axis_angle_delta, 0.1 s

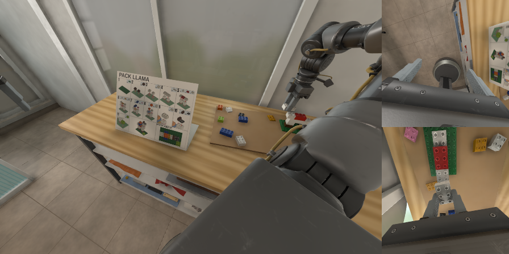R 224 -758 136, 0 0 -100, -66 75 0, 31. L 608 169 302, 0 0 -100, 0 -100 0, 110. Base. Head -39 43. Camera 114 -52 489, 57 -46 -68, -63 -78 0

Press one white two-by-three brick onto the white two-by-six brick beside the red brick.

right position: -4.3 -3.0 0.1; rotation: -0.01 0.01 -1.00 4.0; gripper: 0.0
left position: 0.0 0.0 0.0
head: 0.2 0.0
